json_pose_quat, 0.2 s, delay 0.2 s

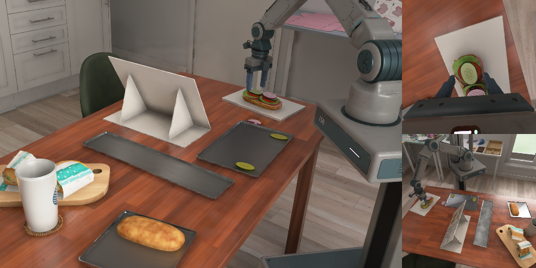R 208 -576 80, 1 0 -100, -90 -44 -1, 66. Base. Camera 800 1058 717, -20 -87 -45, -98 20 5
{"arm": {"position": [0.208, -0.576, 0.080], "rotation": [0.004, -0.848, 0.531, -0.004], "gripper": 0.066}, "base": [0.000, 0.000, 0.000]}

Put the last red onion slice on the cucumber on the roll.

{"arm": {"position": [0.229, -0.510, 0.103], "rotation": [0.004, -0.804, 0.594, -0.004], "gripper": 0.032}}
